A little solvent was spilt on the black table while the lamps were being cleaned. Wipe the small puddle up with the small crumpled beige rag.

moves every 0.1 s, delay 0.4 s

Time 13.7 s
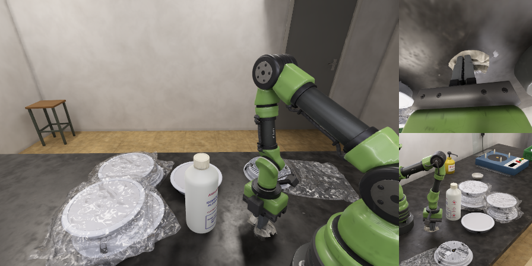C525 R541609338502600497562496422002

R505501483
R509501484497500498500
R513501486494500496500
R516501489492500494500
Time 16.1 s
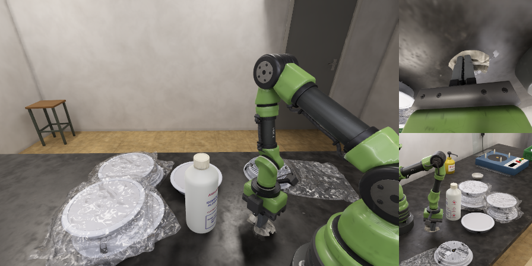C525 R542609339502600496562496421002

R486501490
R488501487
R491501485
R496501483
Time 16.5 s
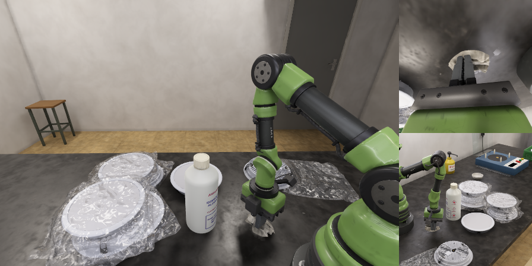C525 R540609338502600497562496421002

R500501482
R506501483498500499500
R511501485497500497500
R515501489495500496500
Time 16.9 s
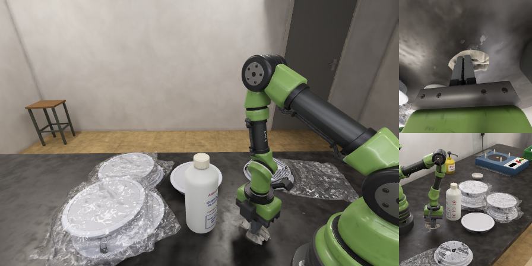C525 R536609334502600498562497421002

R518501492494500495500
R519501497493500496500
R519501501494500497500
R517501506497500499500
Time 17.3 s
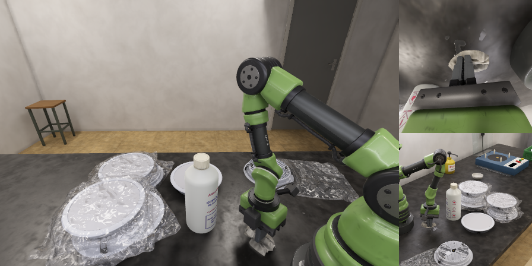C525 R538609328504600496562494421002

R514502510500500501500
R510502514503500503500
R506502517506500504500
R499502518507500504500
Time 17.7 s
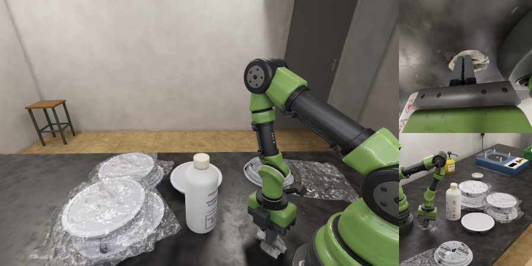C525 R545609328507599488561486422002

R493501517506500503500
R487501514504500502500
R484501510
R482501505
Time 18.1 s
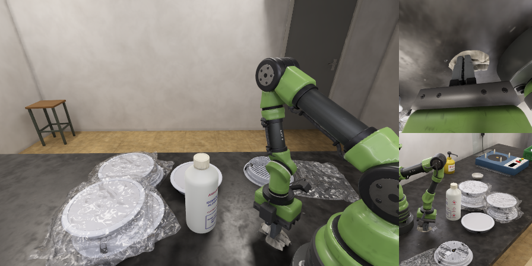C525 R548609332504600492562491422002

R481501501501500500500
R482501496
R484501492
R487501488
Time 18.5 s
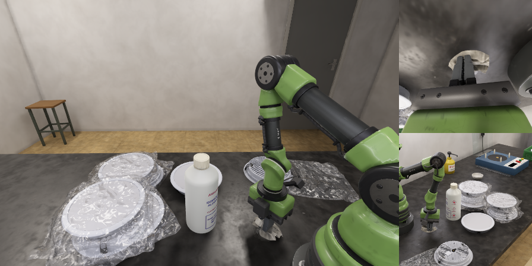C525 R544609336502600496562496421002

R491501485
R498501484
R504501485
R511501490498500499500
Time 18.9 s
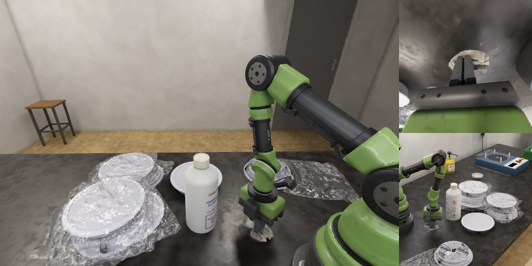C525 R538609335502600497562496421002

R515501496497500498500
R516501503
R513501509500500500500
R507501514502500501500
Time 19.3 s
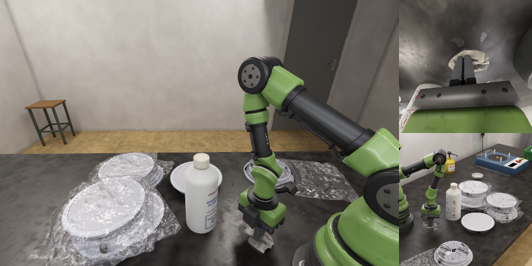C525 R538609330502600497562497421002

R500501516
R492501513
R486501506
R485501498
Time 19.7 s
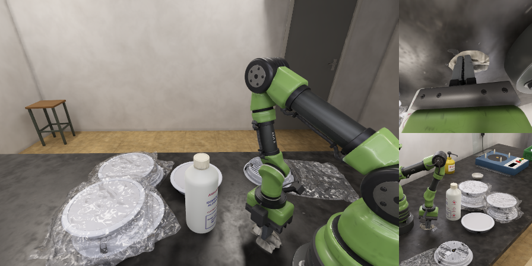C525 R543609331503600495562494421002

R488501491
R497501489
R505501490
R511501496500500500500
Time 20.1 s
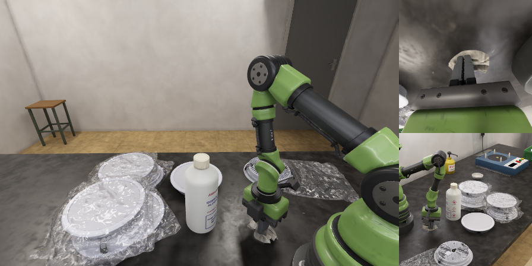C525 R540609334503600496562496421002

R514501503500500500500
R512501510
R508501515
R503501518
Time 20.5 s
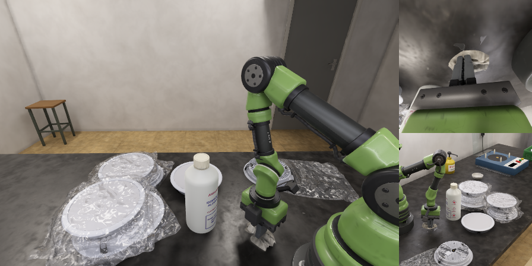C525 R539609331502600497562496421002

R500501519
R498501519
R496501519
R494501519
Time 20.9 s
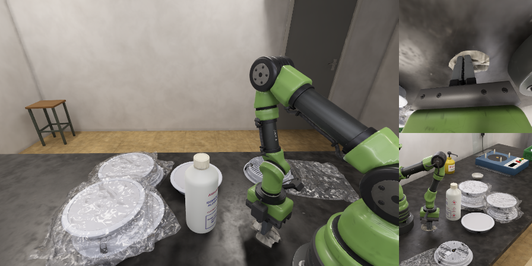C525 R543609335502600497562496421002

R493501519
R492501519
R492501519
R491501519
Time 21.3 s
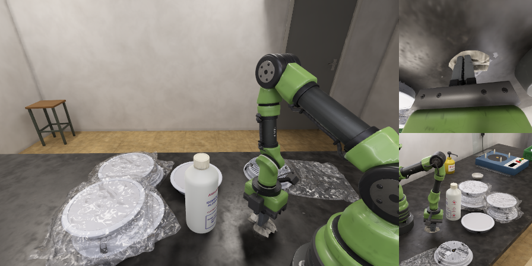C525 R543609341502600496562496422002

R491501518
R492501516
R493501514
R495501510
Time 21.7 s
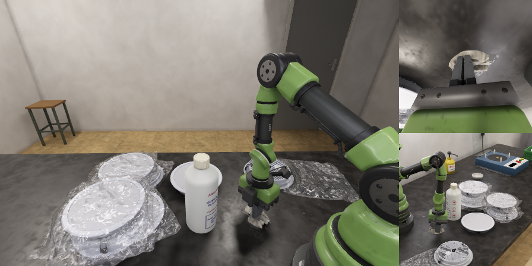C525 R540609347502600496562496421002

hold
hold
hold
R499496498
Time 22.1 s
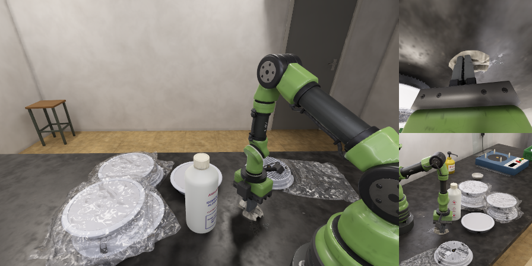C525 R538609352502600496562496421002

R500491494
R500487483
R501486471
R501491460
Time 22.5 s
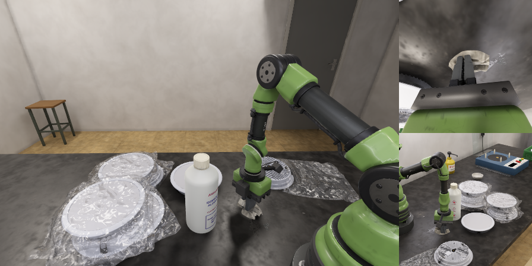C525 R537609353502600497562496421002

R502498456
R503508459
R503515467
R505515480
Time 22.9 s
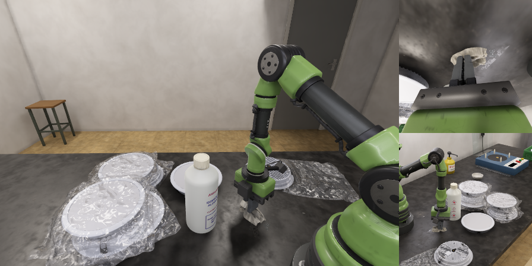C525 R537605346502600497562497422002

R508510493
R511504502
R513502505
R513501506
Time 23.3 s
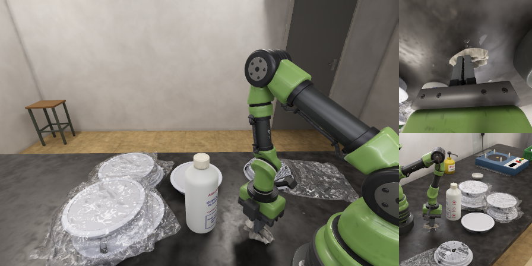C525 R538608332502600497562497422002

R514501507
R514501507
R514501507500500500500
R512501508
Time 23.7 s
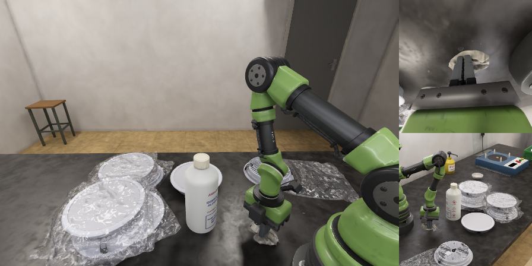C525 R542609332502600497562497422002

R509501511
R503501512
R496501512
R490501509
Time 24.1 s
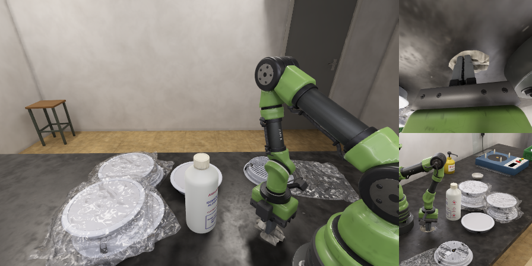C525 R547609335501600497562496422002

R487501504
R488501498
R491501492
R497501489
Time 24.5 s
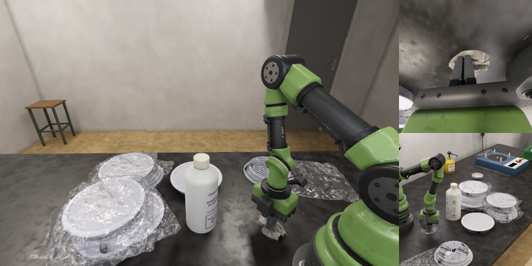C525 R547609338502600496562496422002

R502501488
R507501490
R511501493
R513501500
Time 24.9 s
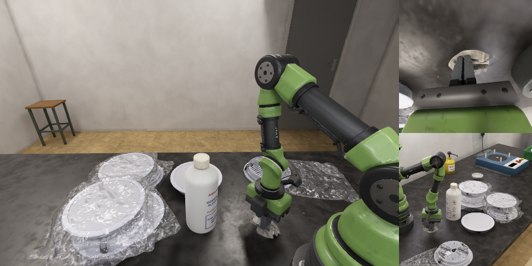C525 R544609337502600497562497422002

R512501505
R508501511
R503501513
R496501513
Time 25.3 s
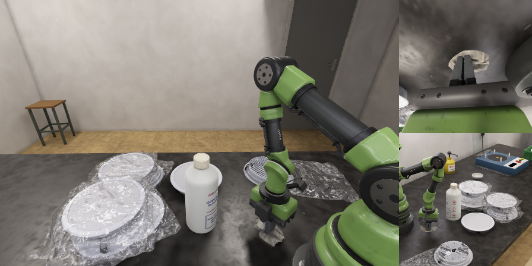C525 R546609334501600497562497422002

R491501511
R488501506
R487501501
R489501494
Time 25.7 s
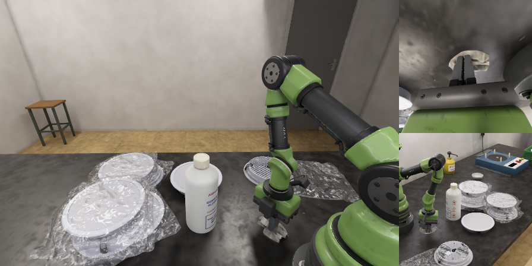C525 R548609337502600496562496422002

R493501490
R499501488
R504501489
R509502492
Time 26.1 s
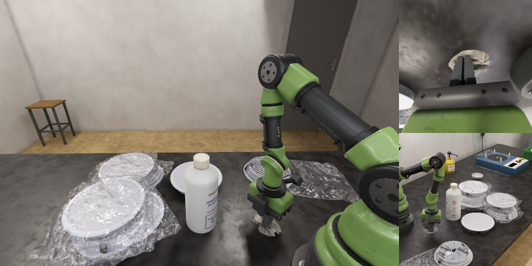C525 R545609339502600497562496422002

R512502496
R512501503
R510501508
R504501512
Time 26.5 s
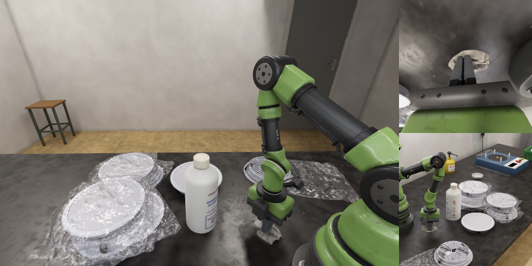C525 R544609335501600497562497422002

R498501513
R491501510
R488502505
R488502498
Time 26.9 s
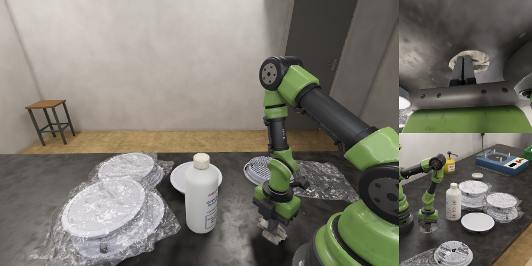C525 R548609336501600496562496422002

R492501493
R498501490
R504501490
R509501494
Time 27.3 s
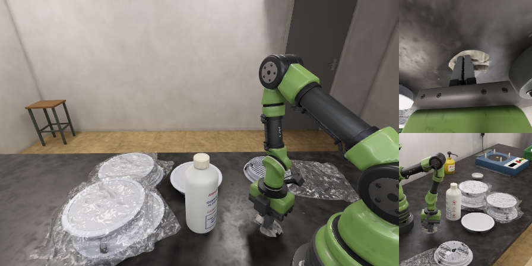C525 R546609339502600497562496422002

R511502500
R508502507
R502501511
R496501514
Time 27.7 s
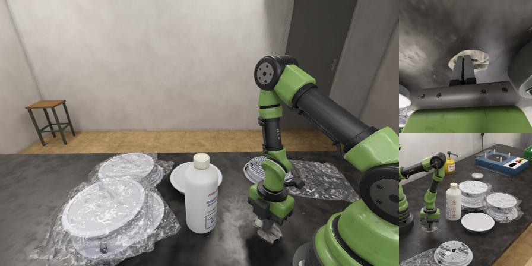C525 R545609336501600497562497422002

R493501514
R491501514
R491501513
R490501514
